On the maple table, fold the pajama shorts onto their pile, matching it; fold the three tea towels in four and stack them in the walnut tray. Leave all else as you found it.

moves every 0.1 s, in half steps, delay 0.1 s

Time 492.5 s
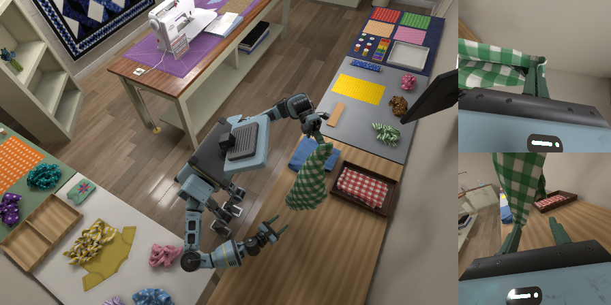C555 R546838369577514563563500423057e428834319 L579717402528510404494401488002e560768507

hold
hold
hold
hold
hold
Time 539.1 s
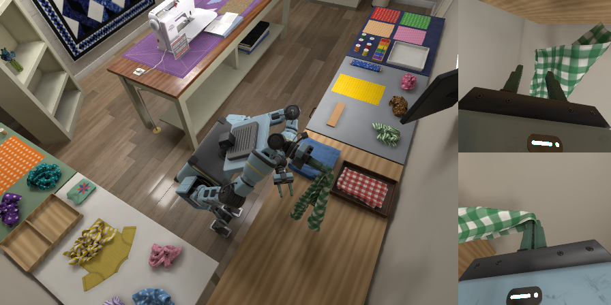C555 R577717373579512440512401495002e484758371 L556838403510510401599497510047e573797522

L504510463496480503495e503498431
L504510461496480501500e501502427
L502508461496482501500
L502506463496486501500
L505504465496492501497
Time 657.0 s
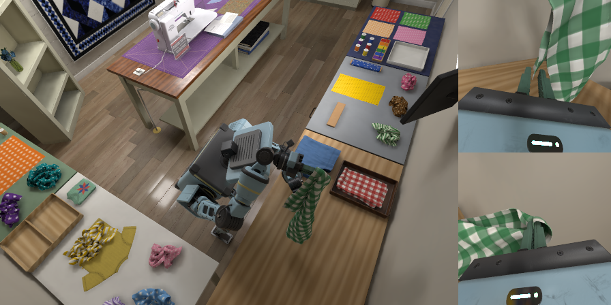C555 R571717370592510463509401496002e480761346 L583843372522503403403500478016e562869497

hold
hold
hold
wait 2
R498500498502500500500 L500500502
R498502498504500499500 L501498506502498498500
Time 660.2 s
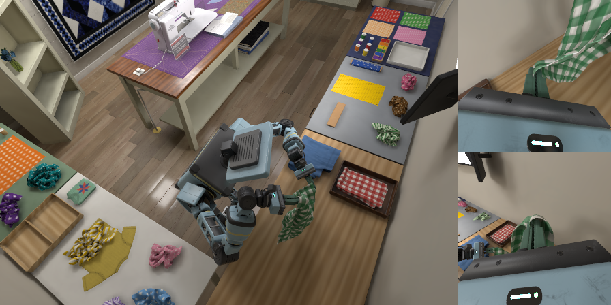C555 R554739353598522502507476403002e474791319 L593829411540527412414544474002e569841531

R486524486530496509500 L502480528513498492500
R484524486530496509500 L502480526513498492500
R484528486528496512500 L502480526513498492500
R484526486528498512500 L500480526513498492500
R486526488528498512500 L500480528515498490500
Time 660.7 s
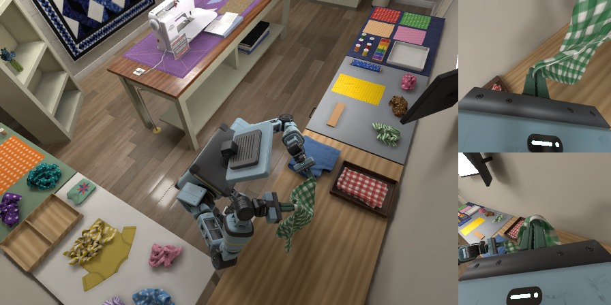C555 R550746350595529512512504401002e472797316 L594823418543534416418553479002e569834536

R486526488528498512500 L500478526515498490500
R486528486529498514500 L500478524513498492500
R486528488527498514500 L502478524513498494500
R486528490527498514500 L502478524515498494500
R486528490527500516500 L500478522515498492500
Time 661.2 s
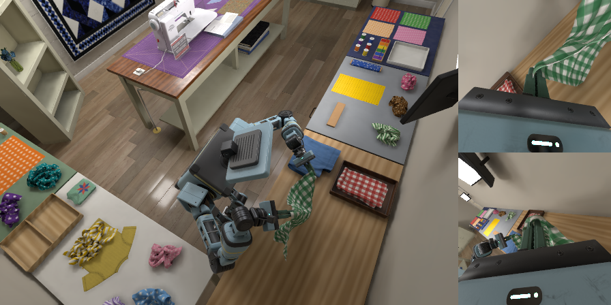C555 R545754346590536523511533406002e468804313 L594817426548542423423562485002e568826539

R486528490525502516500 L500478522513500492500
R487528492523502517500 L500478522513500494500
R489528494523502517500 L501478520513500494500
R489530492523502517500 L501478518515500494500
R489532492521504519500 L499478518515500494500
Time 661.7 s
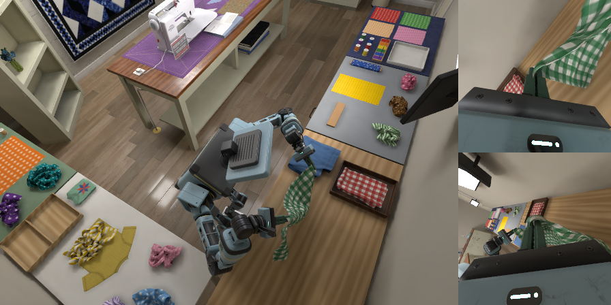C555 R542761344585543530502554416002e466808311 L594811432551548429427568494002e569821539

R489534494522506521500 L497474519515500494500e502470498
R489536496522506523500 L497472521515500494500e501468496
R487538494522508523500 L500472522517500495500e505476491
R487540494522508525500 L499472520519502495500e506476487
R487540494522508527500 L497470519520502497500
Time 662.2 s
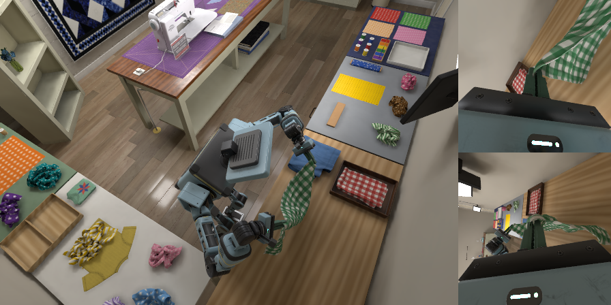C555 R539771342577554535484569429002e463811310 L593804437553556436431572505002e570814537

R489540494522510527500 L497470519520502497500
R489540494520510525500 L497470519518502497500
R487540496518510525500 L497470519518502497500
R489538496516510524500 L497472517518500497500
R489534496514510522500 L496474515516500497500
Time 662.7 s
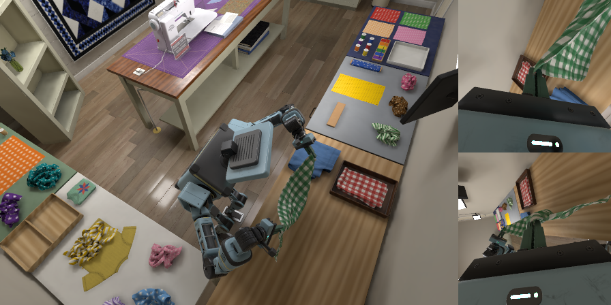C555 R536781341567563539463574444002e461813309 L592796442554564445433572518002e571808534

R489532496514510522500 L498478512514502498500
R491528497511510520500 L498480512514502498500
R494524499509508517500 L498482511512502500500
R495520497508506513500 L497484509508502501500
R496514499506504509500 L499490506506500499500
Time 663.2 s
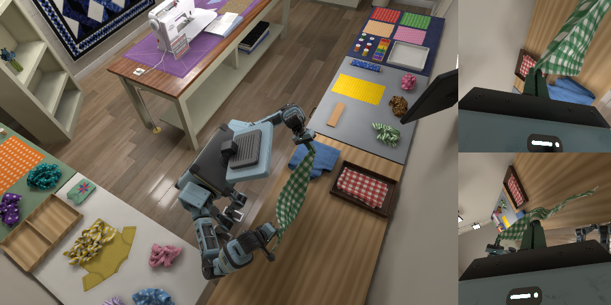C555 R533789340558570541445571457002e459815308 L591790445553570453434569528002e572802530

R498508500503502506500 L501494504504500499500
hold
hold
L500500500
hold
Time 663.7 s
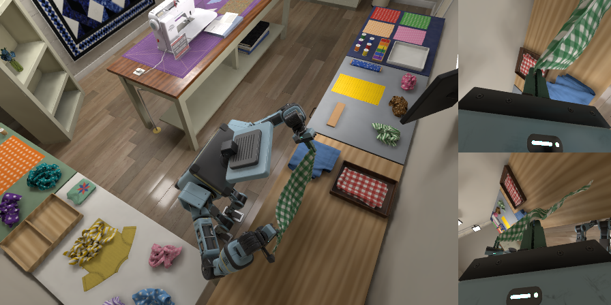C555 R533790340557571542443570458002e459815308 L591790446554571454434569529002e572801529

hold
hold
hold
hold
hold
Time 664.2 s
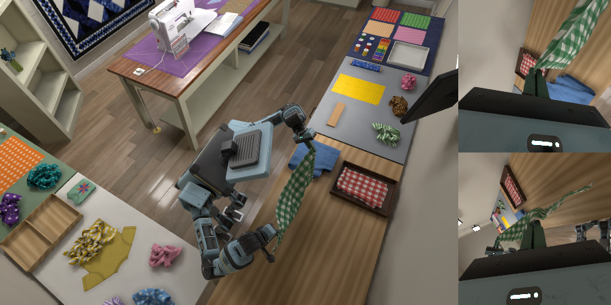C555 R533790340557571542443571458002e459815308 L591790446554571454434569529002e572801529

hold
hold
hold
B498500500
B490501500
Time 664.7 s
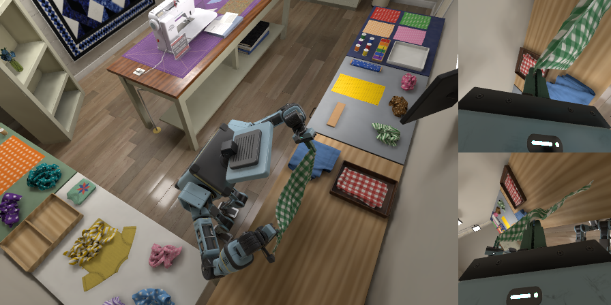C555 R533790340557571542443571458002e459815308 L591790446554571454434569529002e572801529

B476501500
B462502500
R488494504500502498500 B451503500
B443504500
B440503500
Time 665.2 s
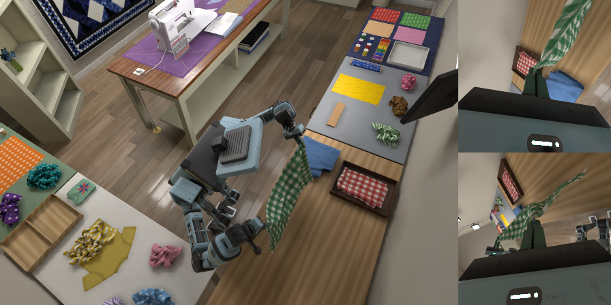C555 R518790349557571542443571458002e446815316 L576790455554571454434569529002e559801537

B441503500
B447503500
B456503500
B468502500
B482501500
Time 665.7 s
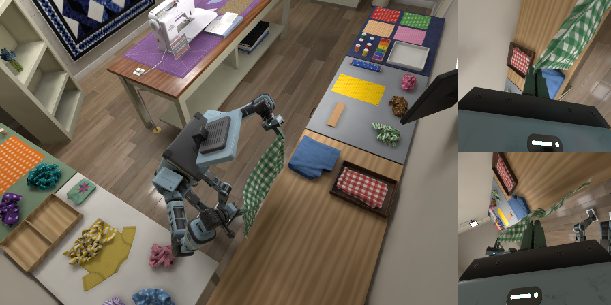C555 R492790366558571541443571458002e418816333 L550789472554570454434569529002e531801555

hold
hold
hold
R500500502
hold
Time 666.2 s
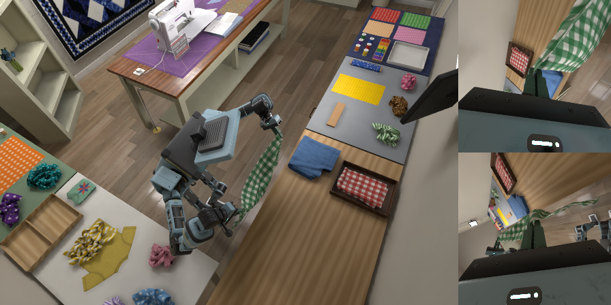C555 R492791366557571542443571459002e417816334 L551790472554571454434569529002e530801555

hold
hold
hold
hold
hold
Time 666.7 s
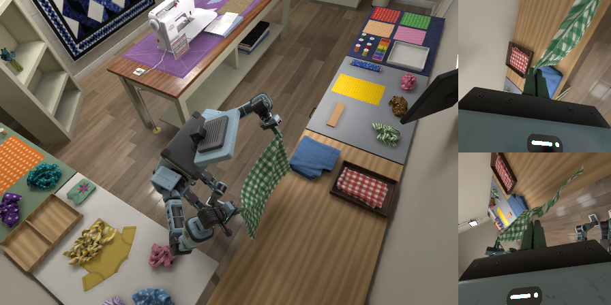C555 R492790366557571541443571458002e417816334 L550790472554571454434569529002e530801555

hold
hold
hold
hold
hold
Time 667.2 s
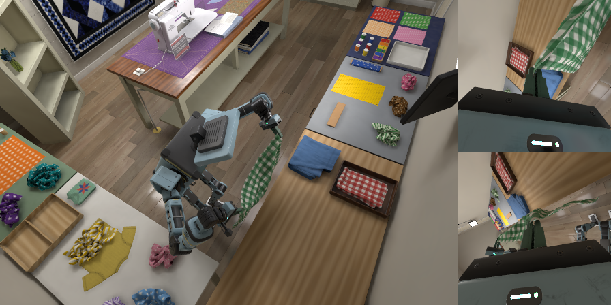C555 R491790366557571541443571458002e417816334 L550790472554571454434569529002e530801555

hold
hold
hold
hold
hold
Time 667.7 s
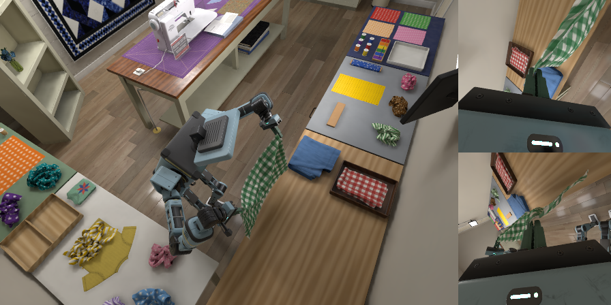C555 R491790366557571541443571458002e417816334 L550790472554571454434569529002e530801555

hold
hold
hold
hold
hold
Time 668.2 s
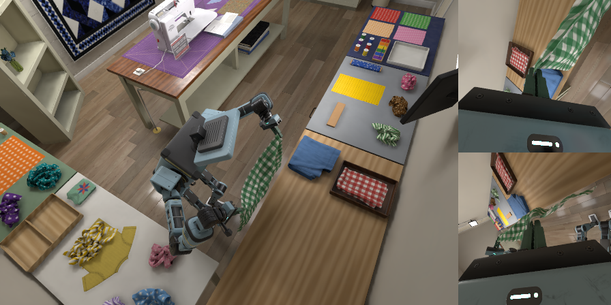C555 R491790366557571541443571458002e417816334 L550790472554571454434569529002e530801555

hold
hold
hold
hold
hold
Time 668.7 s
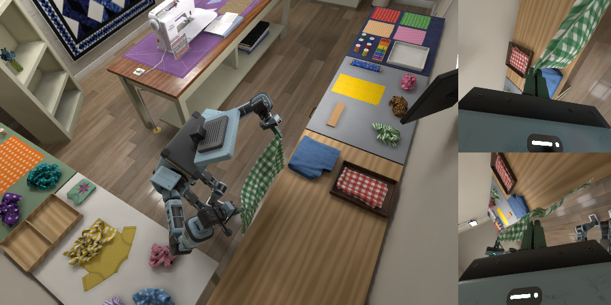C555 R491790366557571541443571458002e417816334 L550790472554571454434569529002e530801555

hold
hold
hold
hold
hold
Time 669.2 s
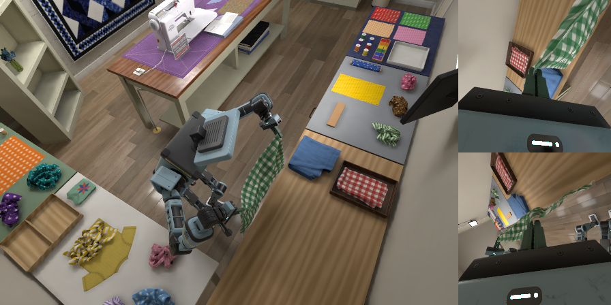C555 R491790366557571541443571458002e417816334 L550790472554571454434569529002e530801555

hold
hold
hold
hold
hold
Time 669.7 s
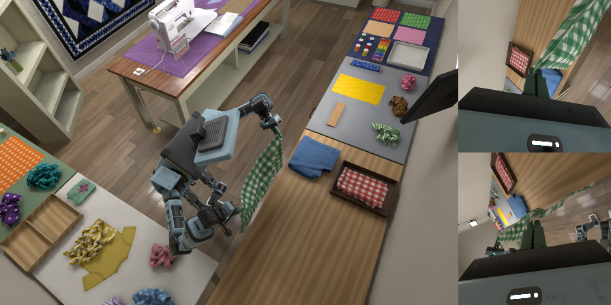C555 R491790366557571541443571458002e417816334 L550790472554571454434569529002e530801555

hold
hold
hold
hold
hold
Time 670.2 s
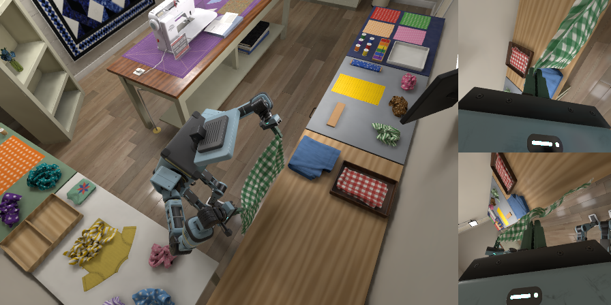C555 R491790366557571541443571458002e417816334 L550790472554571454434569529002e530801555

hold
hold
hold
hold
hold
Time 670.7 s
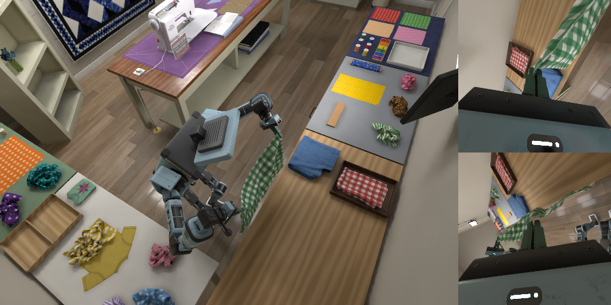C555 R491790366557571541443571458002e417816334 L550790472554571454434569529002e530801555

hold
hold
hold
hold
hold
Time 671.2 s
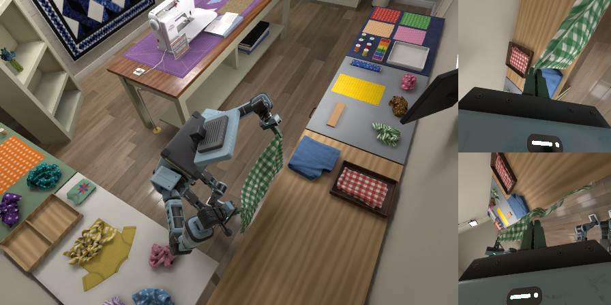C555 R491790366557571541443571458002e417816334 L550790472554571454434569529002e530801555

hold
R498502500 L498502500
R494504499 L494504499
R489508498 L489508498
R487512494 L488512498
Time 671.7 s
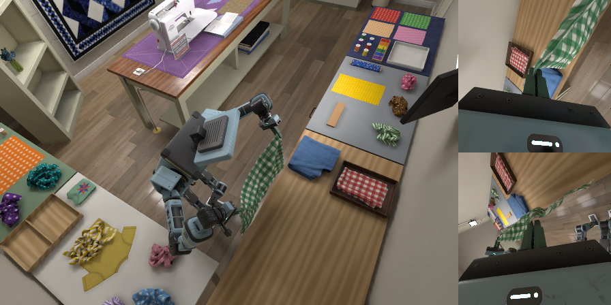C555 R490791366557571541443571458002e416816334 L549790472554571454434569529002e530801556

R483516495 L486516498
R481518495 L483518497
R479522493 L481520495
R478524491 L481522495
R480526491 L481526495500502500500
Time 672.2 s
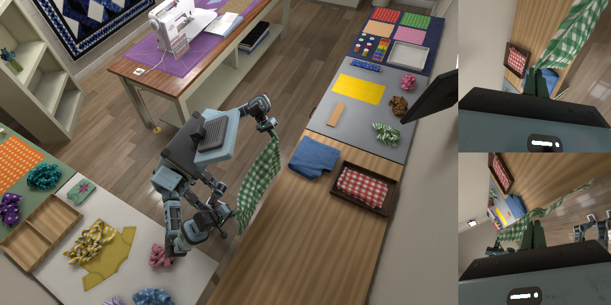C555 R485797364558570541443571459002e409820332 L544796471554571454434569529002e530803556

R485526492 L483526497
R487526492 L487526496
R489528492500500502500 L491528495
R493532493 L495532493
R495536493 L497536492
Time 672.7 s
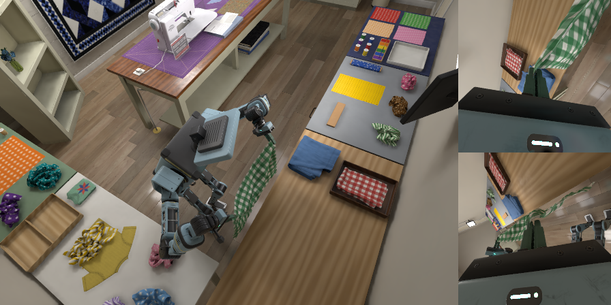C555 R482804362557571542443571459002e401825331 L541803469554570453434569529002e530806557

R494544491 L495544495
R494550491 L495550495
R497556492 L495558495
R497560492 L497562494
R497564492 L497564494e494522511
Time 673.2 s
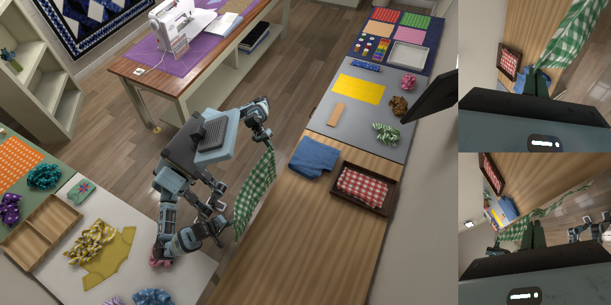C555 R481817360557571542443571459002e394830332 L540816468554570454434569529002e530811559

R495564493 L495564495
R495564493 L495562497
R497562494498498500500 L497562496
R497558494 L497558496
R497552494 L497552496
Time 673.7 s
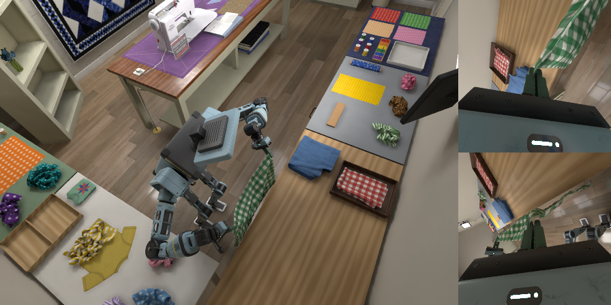C555 R480834358557571542443571458002e383834333 L540833467554570454434569529002e529819563

R497544496 L498544498
R500538498 L500538500
R504530497 L504532497
R507526495 L507526495
R515526490 L515524492
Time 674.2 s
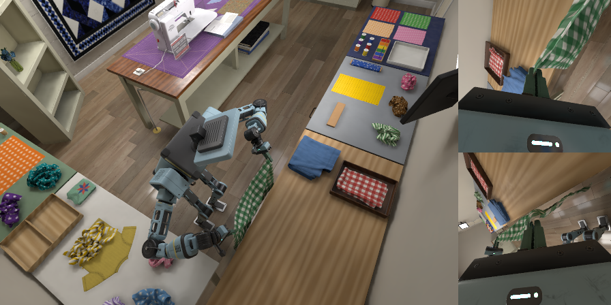C555 R480844357557571542443571458002e377836334 L540844466554570454434569529002e527824564

R522524486 L520524489
R528522483 L528524485
R531520481 L532522483
R535520478 L535520480
R539516476500502500500 L539516478e508502485
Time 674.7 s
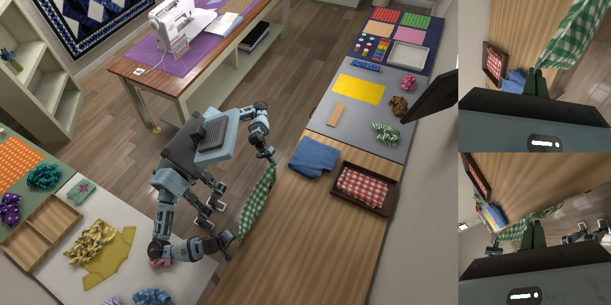C555 R487851353557571542443571458002e383841335 L547850462554571454434569529002e528828563

R541514477 L541514477
R541510477 L541510477
R539508478 L541508479
R539506478 L539506480
R539502478 L539504480
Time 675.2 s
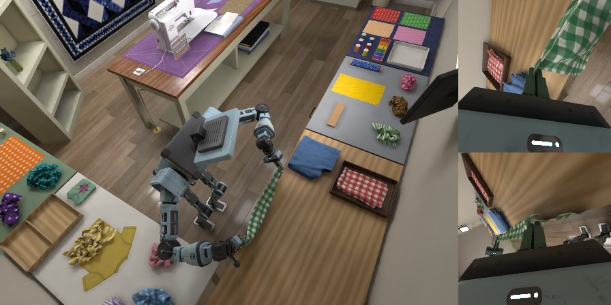C555 R498854346557571542443570458002e397845336 L559853456554571454434569529002e530830557

R541500475500504500500 L539500478
R543500475500506500500 L543500477
R547500474500506498500 L547500474
R550500472500508498500 L552500473
R554500469500512500500 L554500471
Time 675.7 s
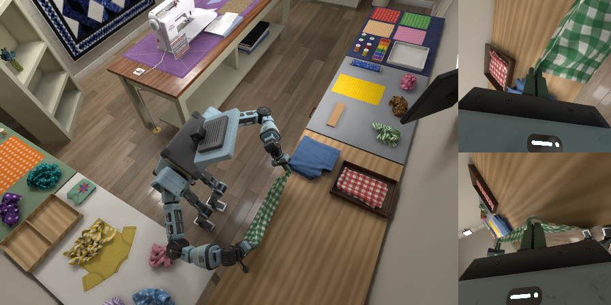C555 R511855340559571539441571461002e409845337 L571854449553571454434569530002e533831549

R555498467500514500500 L556500469
R555500467500514498500 L556500471
R557500467500514498500 L558500470e510492462
R558500469500514498500 L558500469
R558498469500514498500 L556500469
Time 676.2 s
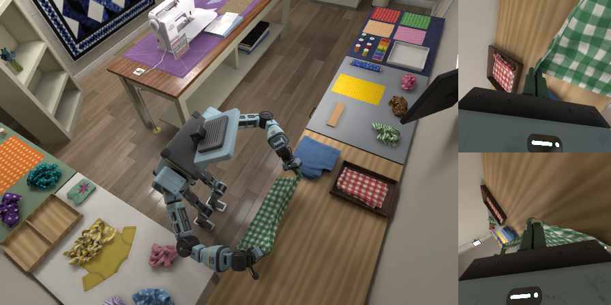C555 R524854332563570533438571468002e420843339 L585854441553571454434569530002e535830541

R555500467500516498500 L556500471
R554498469500516498500 L554498471
R552500471500516498500 L552500471
R548498472502514498500 L549500474
R545500475502512498500 L545500477
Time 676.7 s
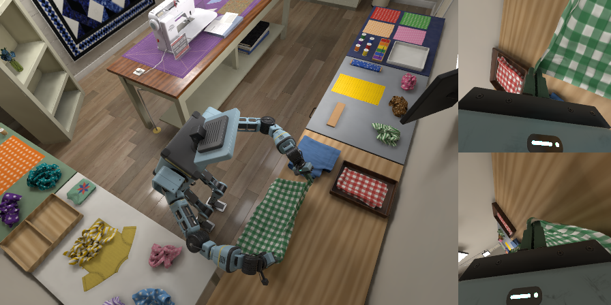C555 R540854323568569524435572477002e436836345 L601854433553571454434569530002e537829526

R539500478500512498500 L539498480
R535500480499512496500 L536500482
R529498481501510496500 L530500485
R524498484502508498500 L524500488
R517498491 L517498491
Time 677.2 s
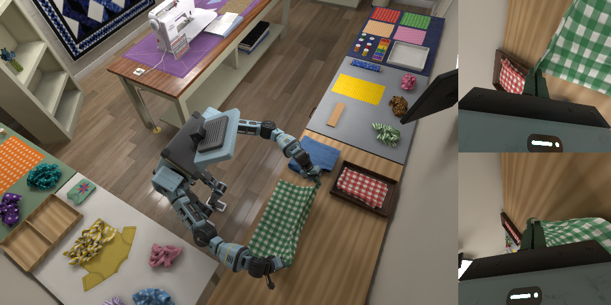C555 R549854318572567518435574484002e446829350 L610854428553571453434569529002e537828516

R511500494500504500500 L509498494
L504500497
L502500500
hold
hold
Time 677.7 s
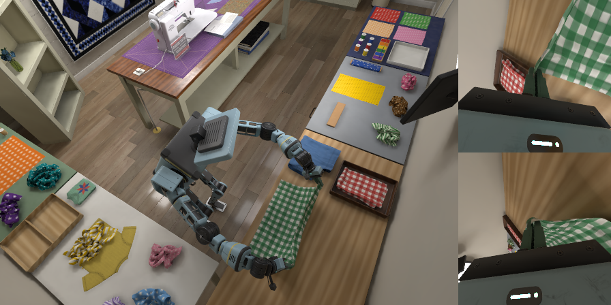C555 R550854317572567516435574485002e447827351 L611854427553571453434569529002e537827514

hold
hold
R502500500
hold
hold
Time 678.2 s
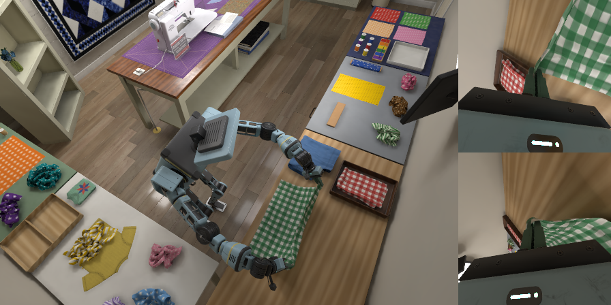C555 R551854317572567516435574485002e448827352 L611854427553571453434569529002e537827514

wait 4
R496500501500498500500 L496500503
R490500504500494500500 L493500505
R483500507500490502500 L485502508
R477502510500488502500 L480502511
R472502513498484502500 L475502518
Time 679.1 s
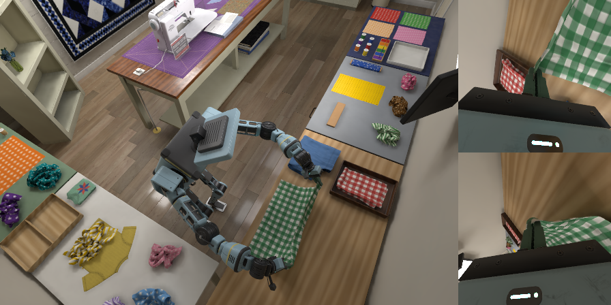C555 R549854318571568519435574482002e447828351 L609854428554571453434569529002e537828517

R468502515498482502500 L471500519e502498538
R464502516500482502500 L469502519
R462504518500480502500 L467502521
R462506518498480502500 L465504522
R465504520500482502500 L465502520
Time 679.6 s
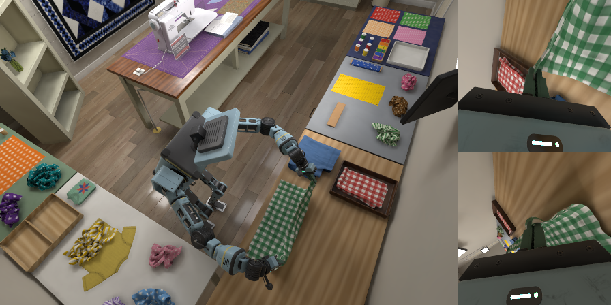C555 R539855322565569531438572470002e439833346 L601854434554570454434569529002e537829529

R460508518500484502500 L465506520
R457512521498484502500 L461512522
R451520524498484502500 L453522526
R448526529500482502500 L450526528
R446532529500482502500 L448530531
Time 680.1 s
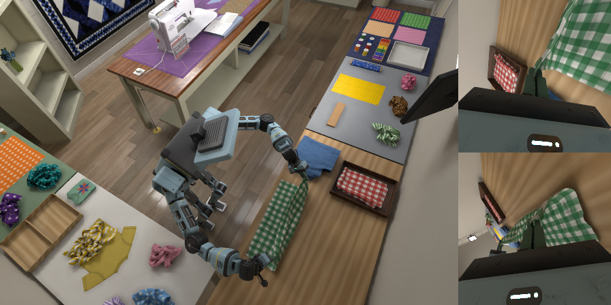C555 R529858327560570539441571461002e431839343 L591857439554570454434570529002e536832537

R446534529500484500500e452538491 L450532528
R451530526500486500500e457536497 L453532526
R457528523500488500500 L459528523
R468520517500490502500 L470520517
R480514511500492502500 L480516511
